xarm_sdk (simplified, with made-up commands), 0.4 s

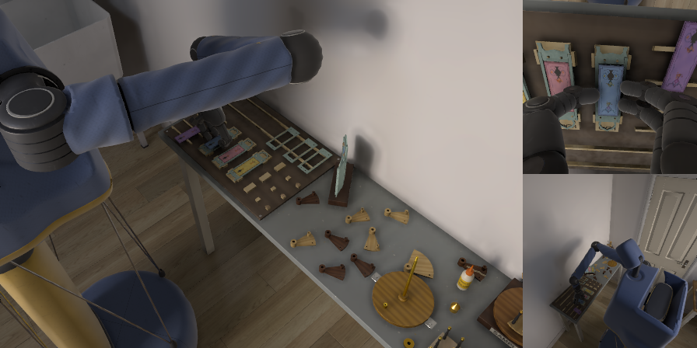R 573 68 824, 1 -1 -100, -10 99 -1, 28, tips 0 -27 159, 15 24 160, -15 24 161. Base. Camera 58 -1063 2033, 34 56 -75, 82 -57 -5
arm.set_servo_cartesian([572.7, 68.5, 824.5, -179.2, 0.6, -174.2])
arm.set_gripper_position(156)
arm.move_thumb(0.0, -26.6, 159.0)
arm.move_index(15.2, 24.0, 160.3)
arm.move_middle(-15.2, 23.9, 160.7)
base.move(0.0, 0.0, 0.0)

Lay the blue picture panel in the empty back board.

arm.set_servo_cartesian([572.0, 68.1, 822.6, -179.2, 0.6, -173.7])
arm.set_gripper_position(75)
arm.move_thumb(0.0, -23.2, 157.6)
arm.move_index(15.2, 21.1, 159.1)
arm.move_middle(-15.2, 20.7, 160.0)
